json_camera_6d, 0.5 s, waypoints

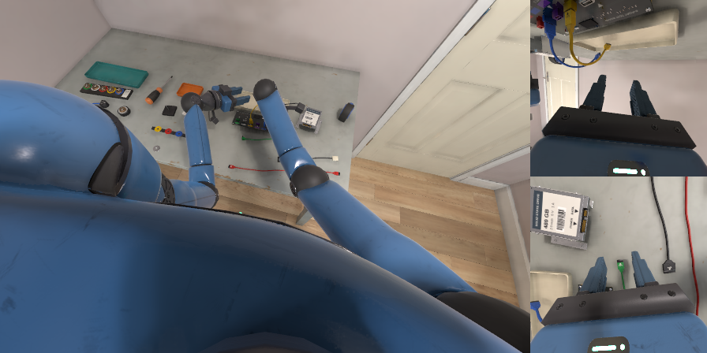R 95 -181 775, 42 37 83, -4 92 -40, 46. L -91 -337 780, 70 -40 59, -61 -76 22, 44. Camera 695, 0 -39 -92
{"right": {"position": [0.095, -0.181, 0.775], "rotation": [0.905, -0.138, -0.402, -0.037, 0.918, -0.396], "gripper": 0.046}, "left": {"position": [-0.091, -0.337, 0.780], "rotation": [-0.358, 0.518, 0.777, -0.612, -0.758, 0.224], "gripper": 0.044}}

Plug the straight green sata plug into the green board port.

{"right": {"position": [0.095, -0.174, 0.792], "rotation": [0.905, -0.145, -0.399, -0.028, 0.918, -0.396], "gripper": 0.026}, "left": {"position": [-0.091, -0.337, 0.780], "rotation": [-0.358, 0.518, 0.777, -0.612, -0.758, 0.224], "gripper": 0.044}}
